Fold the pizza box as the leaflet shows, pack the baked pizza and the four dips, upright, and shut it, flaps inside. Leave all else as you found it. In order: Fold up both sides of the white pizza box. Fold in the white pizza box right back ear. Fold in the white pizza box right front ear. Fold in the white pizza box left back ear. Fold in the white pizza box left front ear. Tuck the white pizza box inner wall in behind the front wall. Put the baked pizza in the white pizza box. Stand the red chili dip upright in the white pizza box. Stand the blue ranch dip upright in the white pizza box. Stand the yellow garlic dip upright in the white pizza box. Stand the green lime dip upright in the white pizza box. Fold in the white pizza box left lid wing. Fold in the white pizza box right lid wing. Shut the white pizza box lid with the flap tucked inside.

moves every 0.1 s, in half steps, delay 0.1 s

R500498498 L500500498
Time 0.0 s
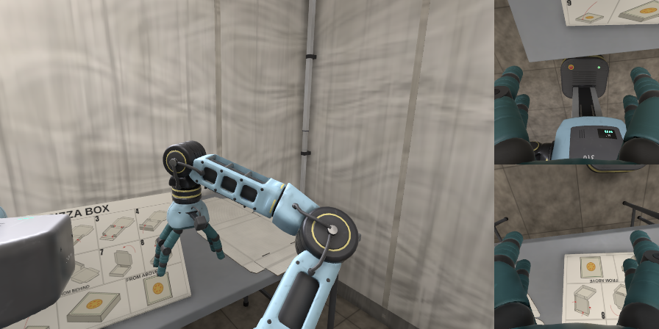C513 R469585391500600500412500452112t519434631i519566631m481566631r481434631e533559362 L384578364500600500588500548112t519566631i519434631m481434631r481566631e367542292

R500496498 L500496496
R500490498e498490500 L500490496e500492502
R500480496e498480500 L500480496e500482502
R500470496e500468500 L500470498e500470502
R500458496e500458502 L500460498e500458502
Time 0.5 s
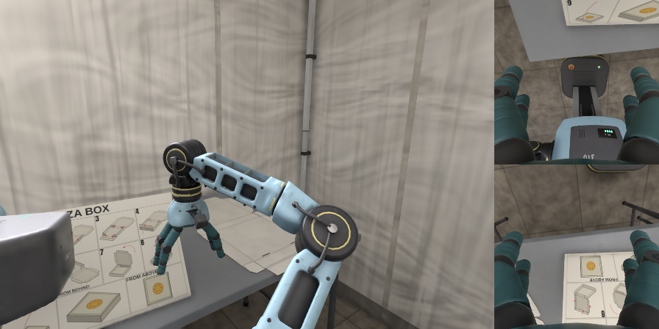C513 R469584391500600499412500452112t519434631i519566631m481566631r481434631e533558362 L384576364500600500588500548112t519566631i519434631m481434631r481566631e367541292

R500448498e498450502 L500448498e500450502
R500438498e496444500 L500438496e500446502
R500432498e494440501 L500432496e502446504
R498434496e494440501 L498434496e502446504
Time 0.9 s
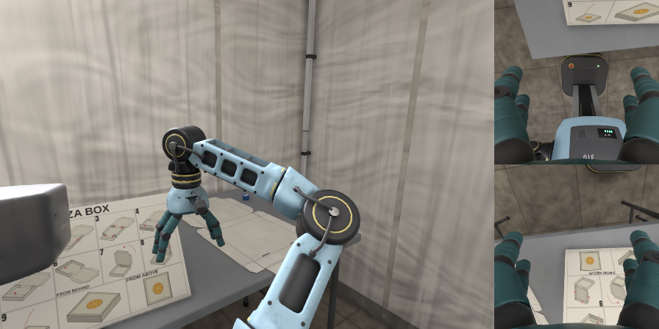C513 R469576391500600499412500452112t519434631i519566631m481566631r481434631e533550362 L384569364500600500588500548112t519566631i519434631m481434631r481566631e367534292

R498438496e496442500 L498440498e502446504
R500444496e498444500 L498444498e500446502
R500444498e500444500 L500444498e500446502
R500446498e500446500 L500446496e498446502
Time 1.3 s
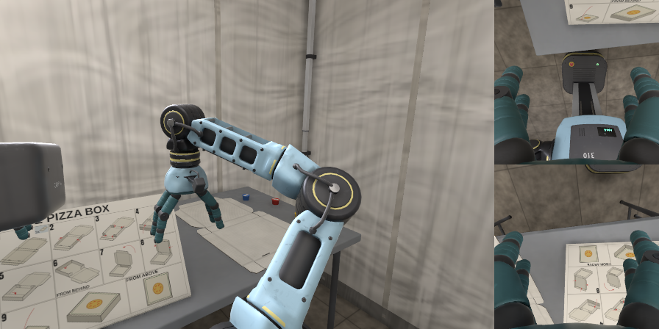C513 R469566391500600499412500452112t519434631i519566631m481566631r481434631e532541362 L383558364500600500588500548112t519566631i519434631m481434631r481566631e368525292

R500444498e498446502 L500444496e500446502
R500446496e500446502 L500446496e500446502
R500444496e498444500 L500444498e500446502
R500446496e500444500 L500446498e500446502
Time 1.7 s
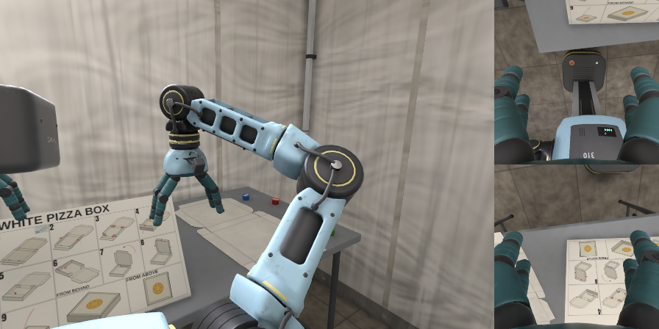C513 R469557391500600499412500452112t519434631i519566631m481566631r481434631e532532362 L383549364500600500588500548112t519566631i519434631m481434631r481566631e368516292

R500442498e498444500 L500444498e500446502
R500444498e498446502 L500446496e500446500
R500442498e498446502 L500444496e500446502
R500446496e498446502 L500446496e498446500
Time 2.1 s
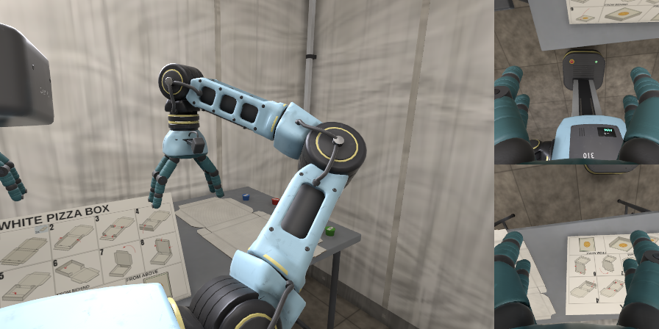C513 R469548391500600499412500452112t519434631i519566631m481566631r481434631e532523362 L384540365500600500588500548112t519566631i519434631m481434631r481566631e368507292

R500444496e500444500 L500444496e498446502
R500444496e498444500 L500444496e500446502
R500444496e498444500 L498444496e500446502
R498446496e498446500 L498446498e500446502
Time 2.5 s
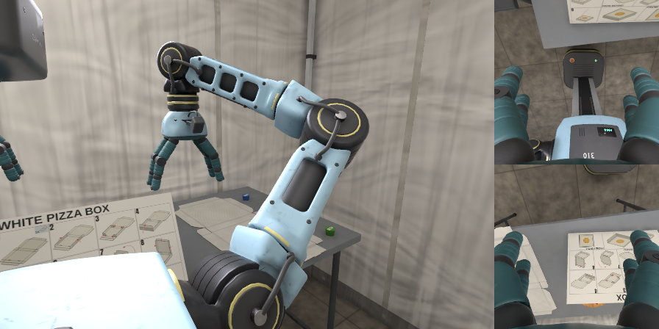C513 R469539391500600499412500452112t519434631i519566631m481566631r481434631e532514362 L384531364500600500588500548112t519566631i519434631m481434631r481566631e368498292

R498444496e498444500 L500446498e500446502
R500444498e498444502 L500446498e500446502
R500444498e498444500 L500444496e500446502
R500444498e498446502 L500444496e500446502
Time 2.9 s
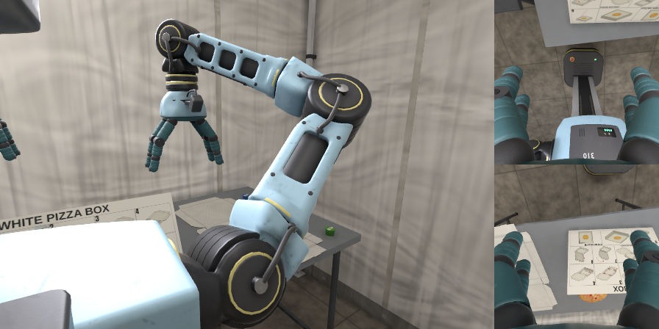C513 R469530391500600500412500452112t519434631i519566631m481566631r481434631e532505362 L384522365500600500588500548112t519566631i519434631m481434631r481566631e368488292

R500444496e498446500 L500444496e500446502
R500448496e500446502 L500448496e498446500
R500456496e502448502 L500456496e496446498
R500466496e502458502 L500466496e496456498
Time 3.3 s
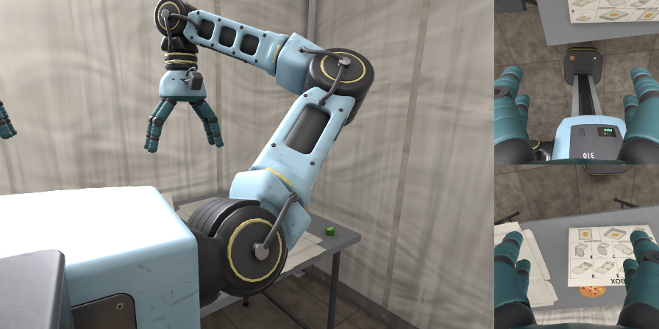C513 R469521391500600499412500452112t519434631i519566631m481566631r481434631e532496362 L384513365500600500588500548112t519566631i519434631m481434631r481566631e368479292

R500476496e500472502 L498476496e498470500
hold
hold
hold
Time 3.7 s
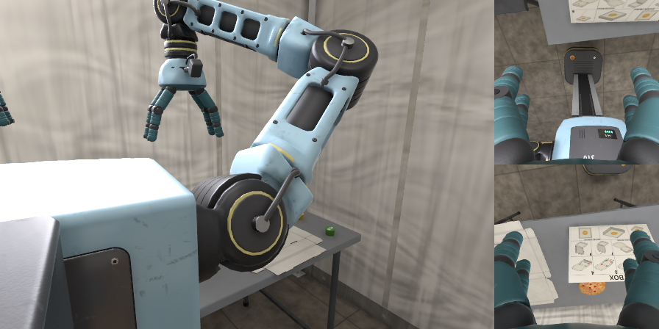C513 R469517391500600499412500452112t519434631i519566631m481566631r481434631e533490362 L383509364500600500588500548112t519566631i519434631m481434631r481566631e367473292

hold
hold
B501497500
B502492501
B503486502
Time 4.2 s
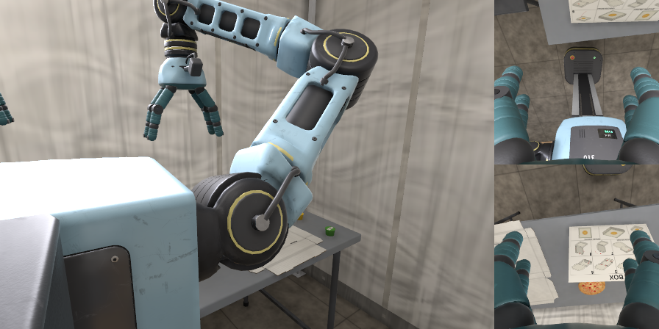C513 R469516391500600500412500452112t519434631i519566631m481566631r481434631e533490362 L383509364500600500588500548112t519566631i519434631m481434631r481566631e368473292

B504481502
B505476502
B506471502
B507466503
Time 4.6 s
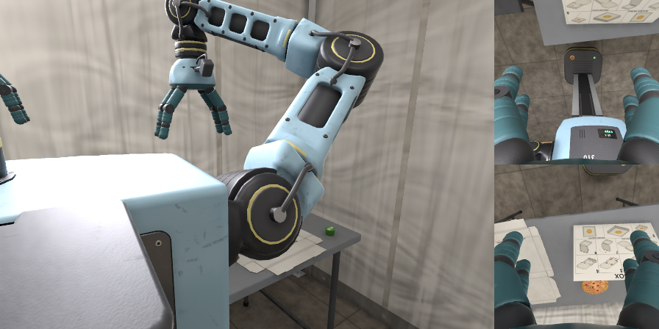C513 R474516397500600500412500452112t519434631i519566631m481566631r481434631e539490368 L389509369500600500587500549112t519566631i519434631m481434631r481566631e373473297

B508462504
B509458504
B510454505
B510451505
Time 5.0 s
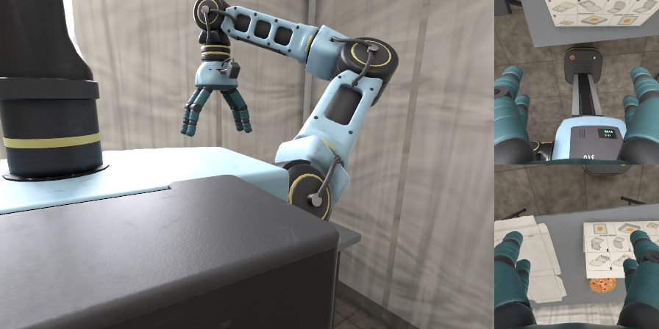C513 R485516407500600500413500451112t519434631i519566631m481566631r481434631e550490379 L400509379500600500587500550112t519566631i519434631m481434631r481566631e386473307

B511447505
B512444505
B513441506
B513439506
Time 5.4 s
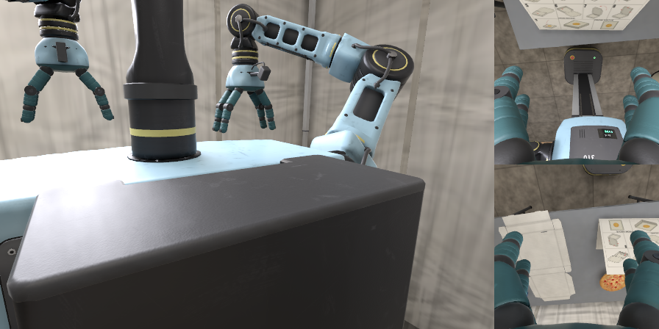C513 R501516423500600500414500450112t519434631i519566631m481566631r481434631e566490396 L416509393500600500586500551112t519566631i519434631m481434631r481566631e403473321

B513437506
B513436506
B514435506
B514434507
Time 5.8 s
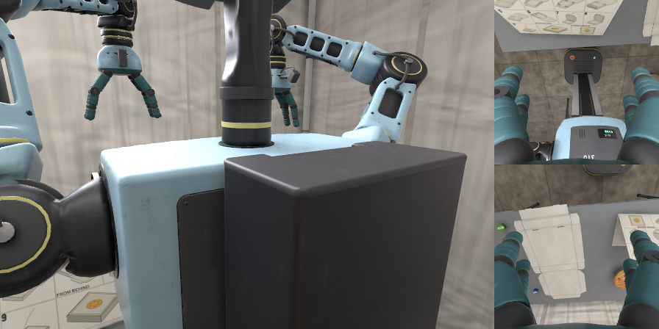C513 R519516442500600499415500448112t519434631i519566631m481566631r481434631e585490416 L435509411500600500585500553112t519566631i519434631m481434631r481566631e423473338

B514434507
B514434507
B515434506
B514435506
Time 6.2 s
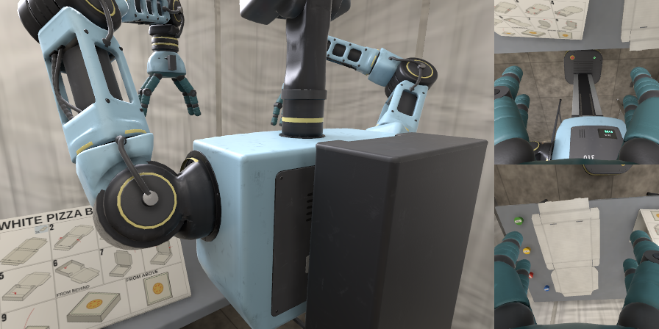C513 R538516463500600499416500446112t519434631i519566631m481566631r481434631e604490438 L455509430500600500584500554112t519566631i519434631m481434631r481566631e444473356

B514437506
B513439506
B512441506
B512444505
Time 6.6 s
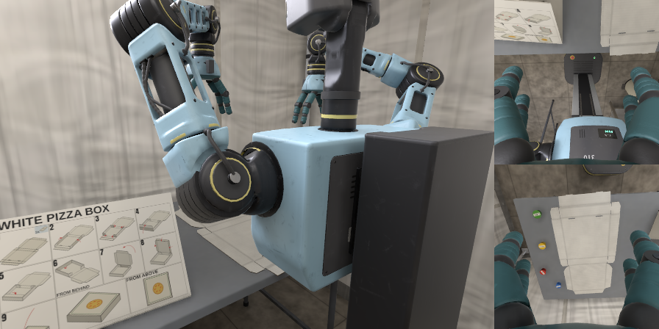C513 R556516483500600499417499445112t519434631i519566631m481566631r481434631e622490459 L473509449500600500583500556112t519566631i519434631m481434631r481566631e463473374

B512447505
B511450505
B509453505
B509457504
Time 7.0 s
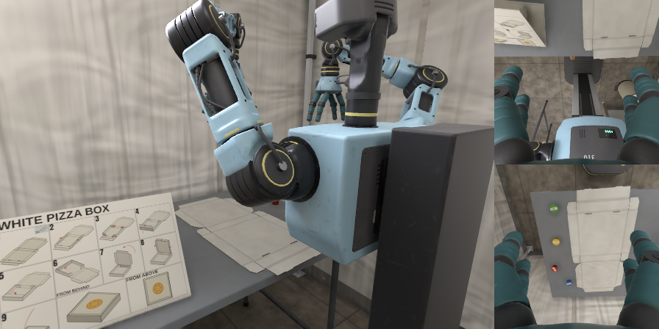C513 R570516500500600499418500443112t519434631i519566631m481566631r481434631e637490477 L488509464500600500582500557112t519566631i519434631m481434631r481566631e480473390

B508462504
B507466503
B506471503
B505475502
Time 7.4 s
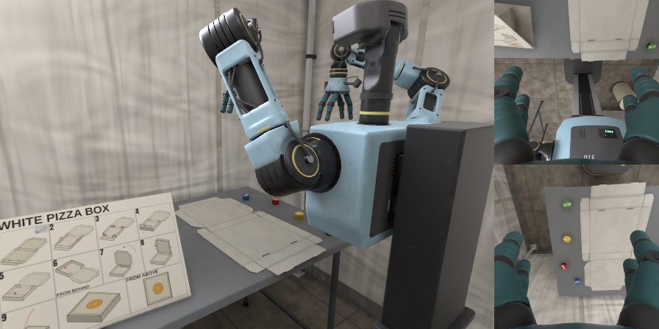C513 R581516513500600499418499442112t519434631i519566631m481566631r481434631e648490490 L500509476500600500581500558112t519566631i519434631m481434631r481566631e491473402

B504480502
B503486502
B502491501
hold
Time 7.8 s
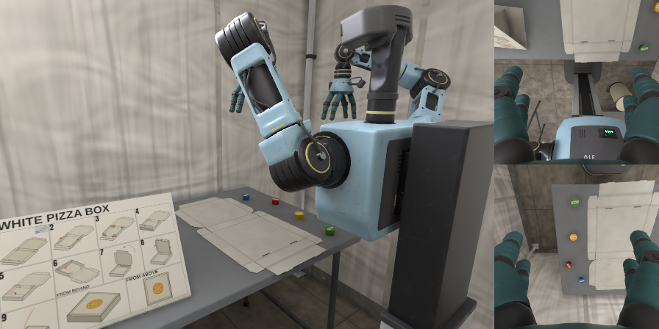C513 R587516519500600499419499442112t519434631i519566631m481566631r481434631e654490498 L505509482500600500581500559112t519566631i519434631m481434631r481566631e498473408

hold
hold
Lt500491500i500495498m500495498r500498499
Lt500482503r500488503
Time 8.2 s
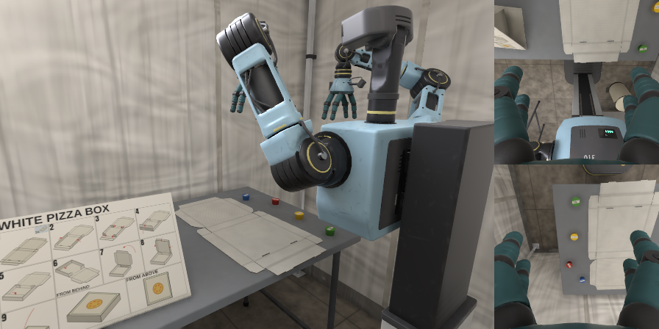C513 R587516519500600500419500442112t519434631i519566631m481566631r481434631e654490498 L505509482500600500581500559112t519566631i519434631m481434631r481566631e498473408

Lt500464504r500480505
Lt500464501i500498499m500498499r500480504
Lt500465497r500480503
Lt500467492r500480502
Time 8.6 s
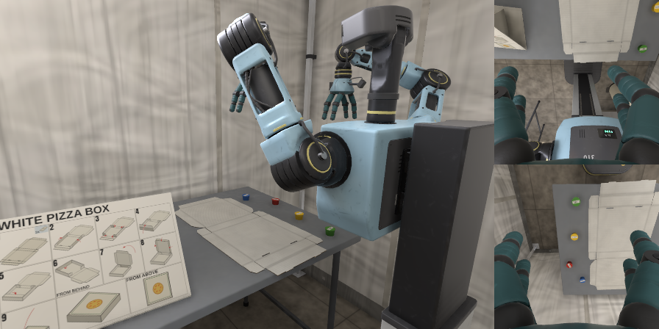C513 R587516520500600499419499442112t519434631i519566631m481566631r481434631e654490498 L506509483500600500581500559089t519535635i519430629m481430629r481551635e498473409

Lt500472491r500480500
Lt500479493r500480499
Lr500480497
Lr500481496
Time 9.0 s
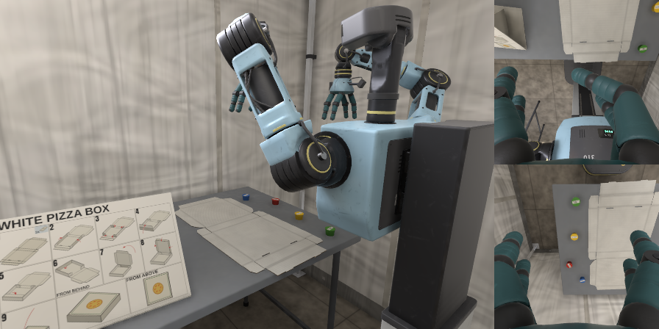C513 R587516520500600499419500442112t519434631i519566631m481566631r481434631e654490498 L506509483500600500581500559054t519500626i519429629m481429629r481529636e498473409

Lt500499499r500481495
Lr500483494
Lr500487494
Lr500491495
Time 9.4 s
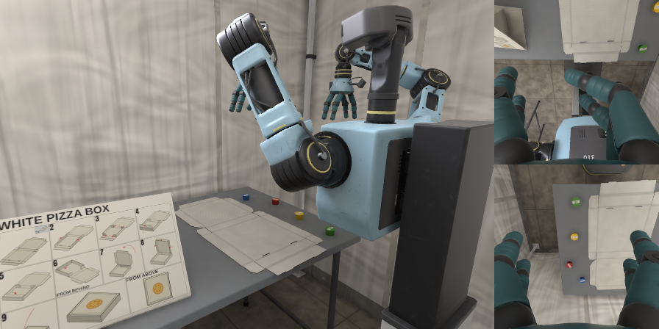C513 R587516520500600499419500442112t519434631i519566631m481566631r481434631e654490498 L506509483500600500581500559050t519495624i519429629m481429629r481508631e498473409

Lr500494495
Lr500495495
L499498494r500496495
Lr500497496
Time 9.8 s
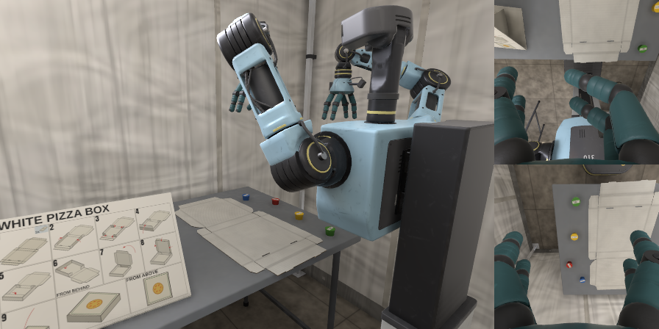C513 R587516520500600499419500442112t519434631i519566631m481566631r481434631e654490498 L506509483500600500581500559050t519495624i519429629m481429629r481499625e498473409

hold
hold
hold
Rt500509501i500505498m500505498r500503500
Rt500521504r500514504
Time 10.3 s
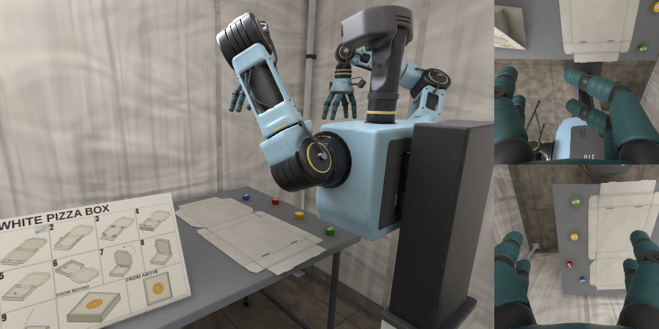C513 R587516520500600499419500442112t519434631i519566631m481566631r481434631e654490498 L506508482500600500581500559050t519495624i519429629m481429629r481495621e498473408

Rt500536504r500520505
Rt500536501r500520504
Rt500535496r500520502
Rt500534491r500520501
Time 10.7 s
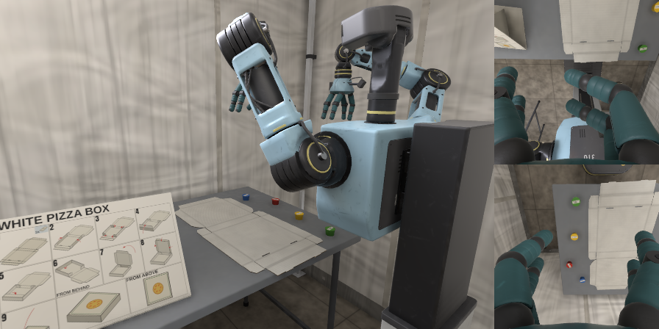C513 R587516520500600499419500442083t519471635i519570629m481570629r481453636e654490498 L506508482500600500581500559050t519495624i519429629m481429629r481495621e498473408

Rt500529490r500520500
Rr500520499
Rr500520497
Rr500519496
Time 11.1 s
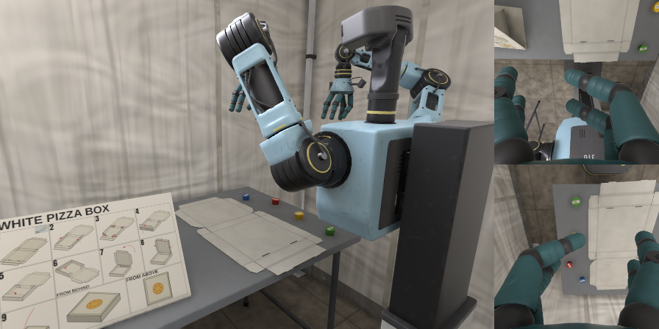C513 R587516520500600499419500442051t519503625i519570629m481570629r481475636e654490498 L506508482500600500581500559050t519495624i519429629m481429629r481495621e498473408

Rr500519495
Rr500515495
Rr500511495
Rr500507496
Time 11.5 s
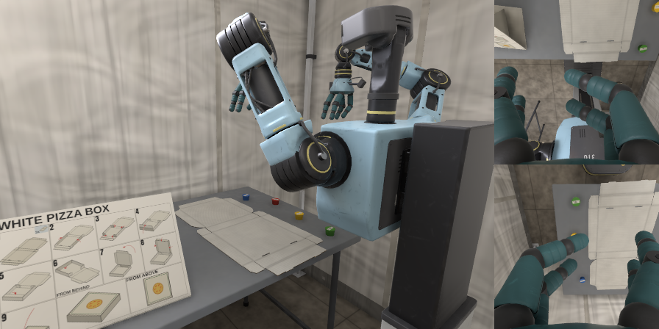C513 R587516520500600499419500442049t519505624i519570629m481570629r481495631e654490498 L506508482500600500581500559050t519495624i519429629m481429629r481495621e498473408

Rr500505496
Rr500504496
R499498494r500504496
Rr500504496
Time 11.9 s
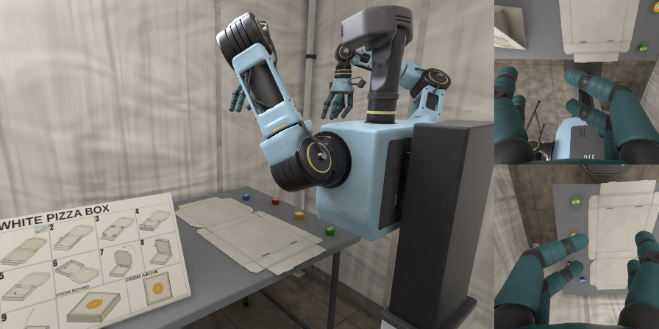C513 R587516520500600499419500442049t519505624i519570629m481570629r481501626e654490498 L506508482500600500581500559050t519495624i519429629m481429629r481495621e498473408

Rr500503496
hold
hold
L502502498
L508506501503498494500
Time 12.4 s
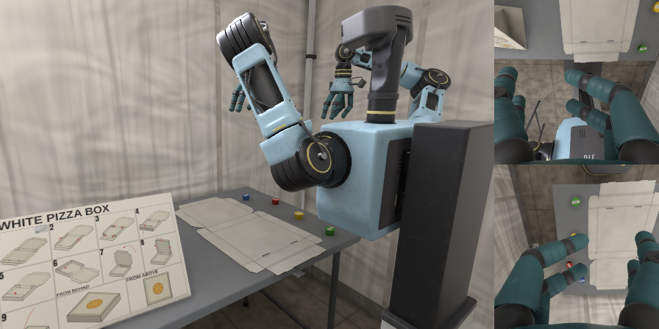C513 R587516519500600499419500442049t519505624i519570629m481570629r481505622e654490498 L506508482500600500581500559050t519495624i519429629m481429629r481495621e498473408

L523516510506496481500
L540528520511492465500
R500498496 L561536532513488446500e464522506
L582538540513480428500e454528505
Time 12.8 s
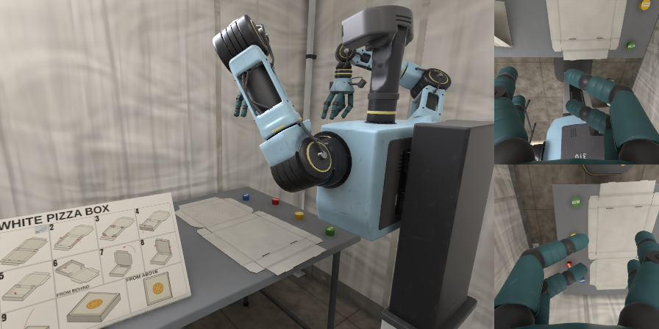C513 R587516519500600499419500442049t519505624i519570629m481570629r481505622e654490498 L510512485512599504579489561050t519495624i519429629m481429629r481495621e496474408

L601528546513468410500e444538504
L612510551508454393500e432548499
L608486558500438375500e421560496
L587460566484422361500e415570490
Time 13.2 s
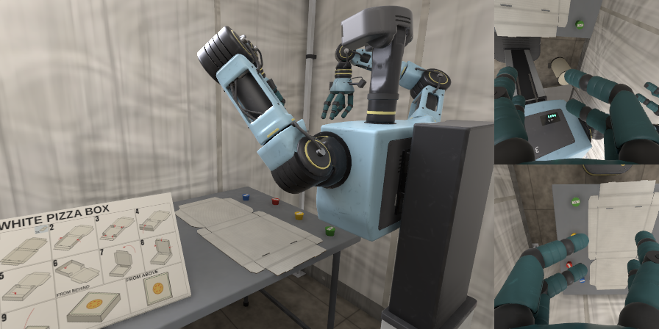C513 R587516519500600499419499442049t519505624i519570629m481570629r481505622e654490498 L528516494556581516551451571050t519495624i519429629m481429629r481495621e488479409

L549442573467408349500e412580485
L498440583444396339500
L440464588419388333500
L388514585395386332500
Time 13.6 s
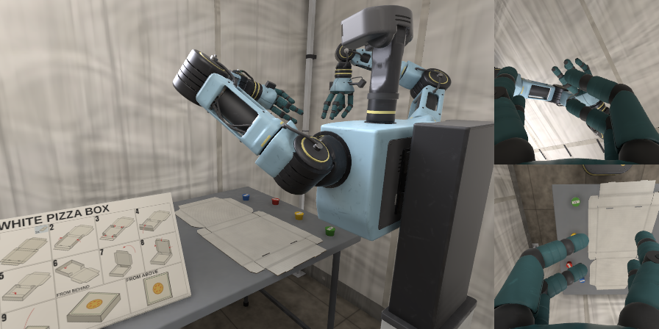C513 R587516519500600499419499442049t519505624i519570629m481570629r481505622e655490498 L537506507586524546465461585050t519495624i519429629m481429629r481495621e475491407

L354584569373386332500
L345662535355390337500
L367726499354398364500e451608447
L405756473369412418500e467602475
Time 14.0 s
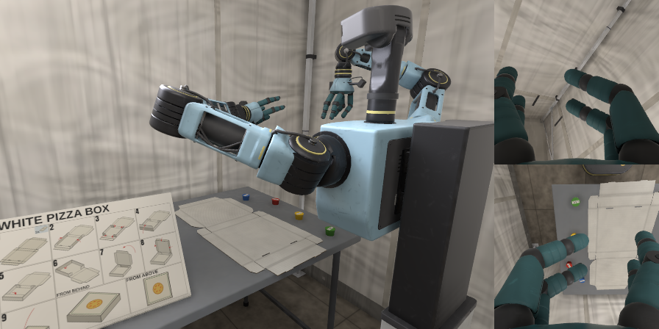C513 R587516519500600499419499442049t519505624i519570629m481570629r481505622e655490498 L514519519550505586434566535050t519495624i519429629m481429629r481495621e463508400

L442756458387436479500e480596502
L462738445400462522500e490590521
L471714427405480539500e497590530
L477690406410494541500e503588526
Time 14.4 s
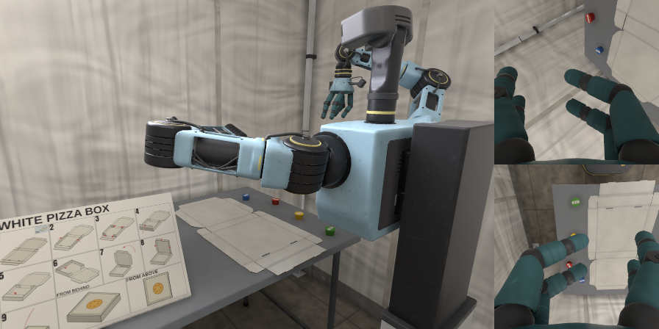C513 R587516519500600500419500442049t519505624i519570629m481570629r481505622e655490498 L502561513521553582445576465050t519495624i519429629m481429629r481495621e459524398

L483664387411502537500e506586522
L486638377415510533500e510580519
L490612374420514526500e511576513
L492590378428516521500e513568511
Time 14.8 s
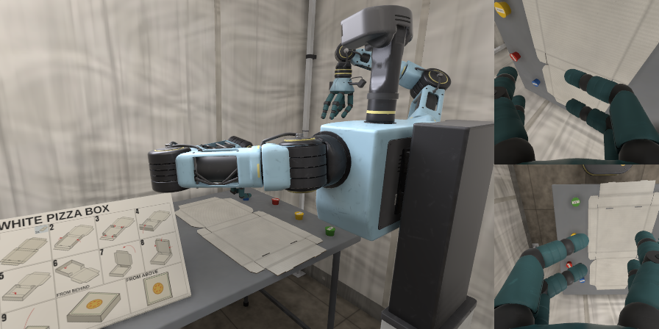C513 R587516519500600500419500442049t519505624i519570629m481570629r481505622e655490498 L499588495507588547432539438050t519495624i519429629m481429629r481495621e459538401

L495568388435516516500e513562505
L496550402443516512500e513552505
L496534418453514509500e513542505
L498524436464512506500e510532503
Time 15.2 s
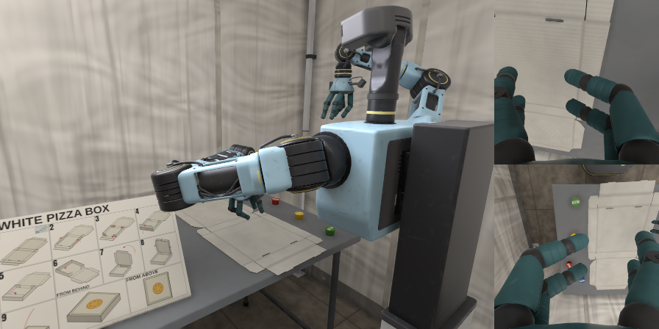C513 R587516519500600499419500442049t519505624i519570629m481570629r481505622e654490498 L497600477502599514424510436050t519495624i519429629m481429629r481495621e461548401

L498514456476508504500e508524503
Le504512504
hold
hold
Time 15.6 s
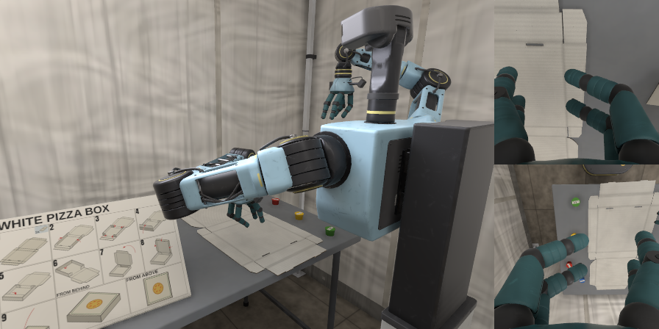C513 R587516519500600499419500442049t519505624i519570629m481570629r481505622e655490498 L497602470500600501421501438050t519495624i519429629m481429629r481495621e462553401

hold
hold
R498500498500498500500
R490506499498494504500
R476516500499488508500
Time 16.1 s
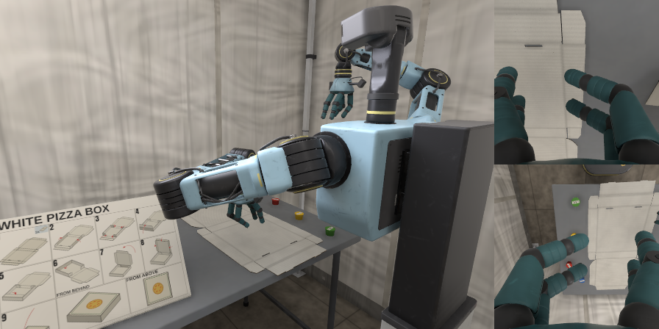C513 R587516519500600499419500441049t519505624i519570629m481570629r481505622e654490498 L497602470500600500421500438050t519495624i519429629m481429629r481495621e462553401

R460530504497480512500
R442542506496472519500e485506516
R426554507494462525500e482506518
R410566505495454531500e480510522
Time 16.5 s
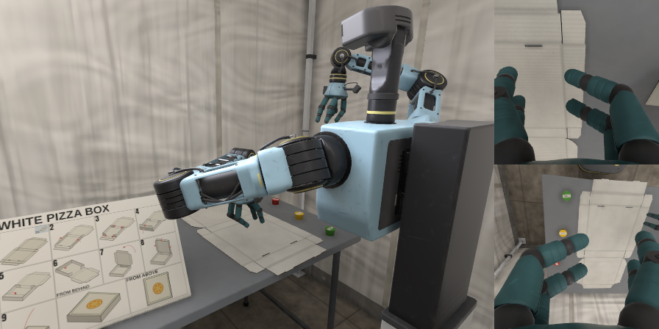C513 R579521520493600497427493432049t519505624i519570629m481570629r481505622e653491500 L497602470500600500421500438050t519495624i519429629m481429629r481495621e462553401

R396576502498448538500e477516528
R385586499498442544500e473524533
R375594496501438552500e471530537
R368600491506438560500e470536539
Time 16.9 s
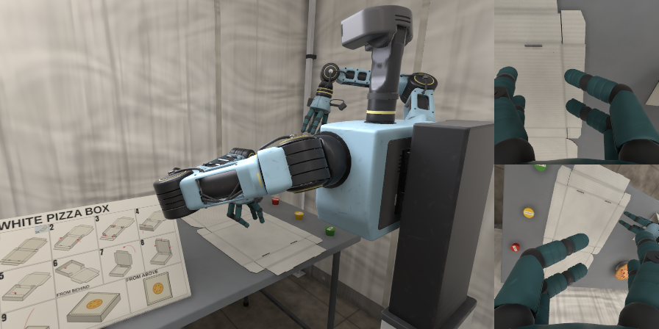C513 R562534521475596490453479414049t519505624i519570629m481570629r481505622e649493504 L497602470500600500421500438050t519495624i519429629m481429629r481495621e462553401

R366604485511438567500e470542541
R367604481517440573500e470548541
R373604478524446578500e470554541
R381602478532454581500e470562541
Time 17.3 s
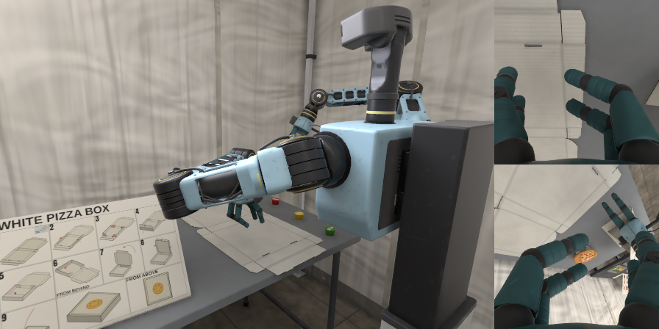C513 R539551519448583481495474403049t519505624i519570629m481570629r481505622e643498511 L497602470500600500421500438050t519495624i519429629m481429629r481495621e462553401

R394600480540464582500e470568539
R412598483548476582500e471576537
R432596487558490577500
R455594494565504570500e477590530
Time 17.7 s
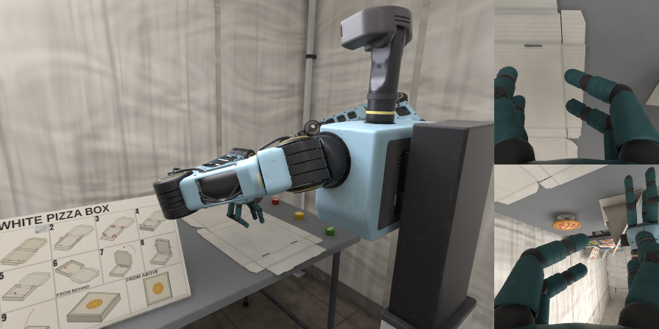C513 R520567516420557482522500402050t519505624i519571629m481570629r481505622e637508517 L497602470500600500421500438050t519495624i519429629m481429629r481495621e462553401

R478590498572516559500e474592525
R491570509569536547500e474590521
R489528527548562537500e461578516
R486496546523584526500e443564512
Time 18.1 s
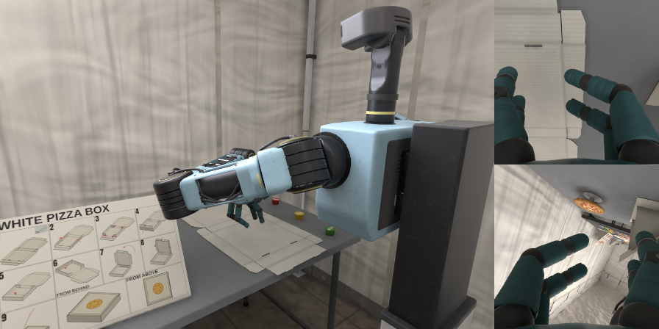C513 R515580517405530508505542409050t519505624i519571629m481571629r481505622e632522522 L497602470500600500421500438050t519495624i519429629m481429629r481495621e462553401

R501494554503600506500e435556508
R531528551482602482500e436556502
R562568536460594460500e456552500
R584598514443580447500e472554497 L502500498
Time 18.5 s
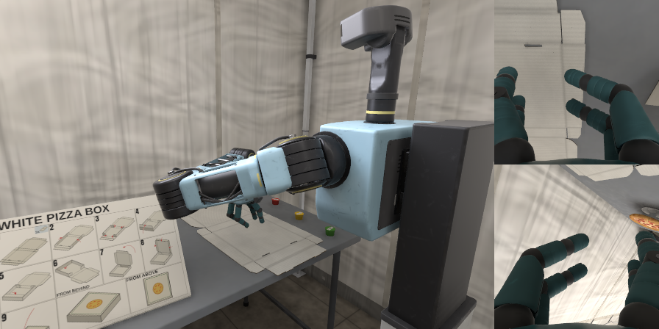C513 R516581527422528555458542420050t519505624i519571629m481571629r481505622e624532523 L497602469500600500421500438050t519495624i519429629m481429629r481495621e462553401

R595608485434566442500e485554495
R600604458430554439500e493552495
R600592434428542439500e499548494
R596574416428532441500e499546492
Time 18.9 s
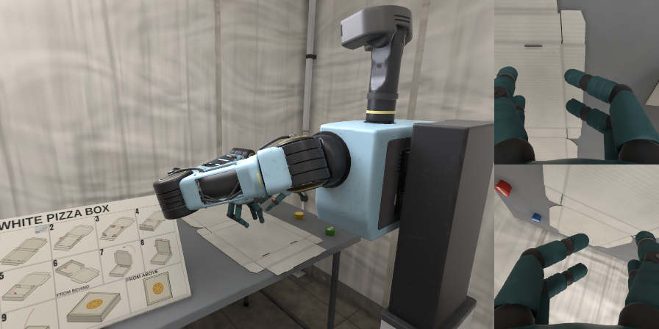C513 R532599525460569560441531425050t519505624i519571629m481571629r481505622e621540523 L497602469500600500421500438050t519495624i519429629m481429629r481495621e462553401

R590554411430524445500e503538494
R579530426433520454500e509530493
R566506455438524466500e520518496
R553486489446530479500e530508497
